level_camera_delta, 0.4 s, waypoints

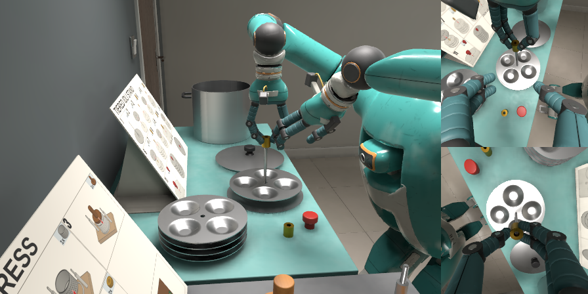R 111 314 872, 1 100 1, -98 1 22, 11, tips 0 -13 145, 12 14 147, -12 15 146. L 160 280 761, -32 74 58, 92 11 38, 63, tips 0 41 145, 12 -40 147, -12 -39 146. Base. Camera 1356, -1 36 93, 100 2 0

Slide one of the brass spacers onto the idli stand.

R500530500500500501489t500508497i500492497m500494498 L500499500501501500499t500500500i500500500m500500500 B500500500
